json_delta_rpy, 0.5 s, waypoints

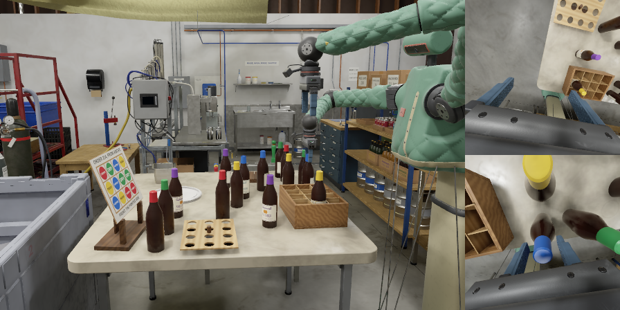R 540 -311 212, 0 0 -100, 4 -100 0, 55. L 727 417 546, 0 0 -100, 0 -100 0, 110. Base. Camera 1053 1752 667, -4 -98 -20, -100 4 -1

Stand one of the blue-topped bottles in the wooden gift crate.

{"right": {"position": {"x": -0.3, "y": 0.7, "z": -2.7}, "rotation": {"roll": 0.1, "pitch": -0.2, "yaw": 0.0}, "grip": 0.13}, "left": {"position": {"x": -0.1, "y": 0.3, "z": 0.0}}}
